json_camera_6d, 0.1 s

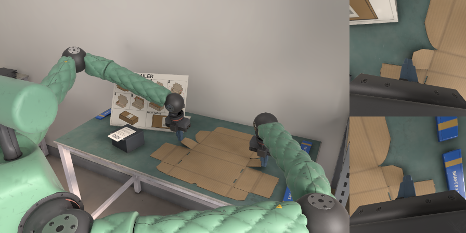R 370 193 1205, 16 79 60, 84 21 -50, 0. L 27 104 1407, 14 79 60, 84 22 -49, 0. Camera 770, -4 -89 -45
{"right": {"position": [0.370, 0.193, 1.205], "rotation": [0.521, -0.579, 0.627, 0.839, 0.211, -0.502], "gripper": 0.000}, "left": {"position": [0.027, 0.104, 1.407], "rotation": [0.521, -0.577, 0.629, 0.842, 0.225, -0.490], "gripper": 0.000}}

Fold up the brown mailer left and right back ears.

{"right": {"position": [0.366, 0.188, 1.205], "rotation": [0.519, -0.578, 0.629, 0.841, 0.217, -0.495], "gripper": 0.000}, "left": {"position": [0.029, 0.101, 1.403], "rotation": [0.521, -0.576, 0.630, 0.841, 0.219, -0.495], "gripper": 0.000}}
